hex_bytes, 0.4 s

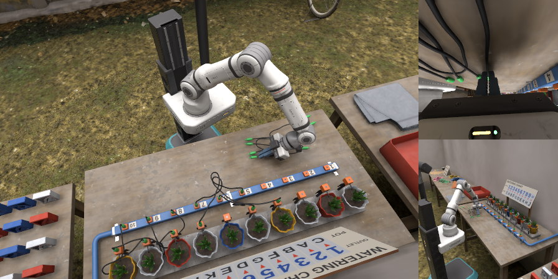R 201 950 487, -71 70 -6, 9 1 -100, 3. Base. Camera 969, -4 85 52, 100 5 0

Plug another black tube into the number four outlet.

7FF86E7FC7B57FF7B1FF0800800800
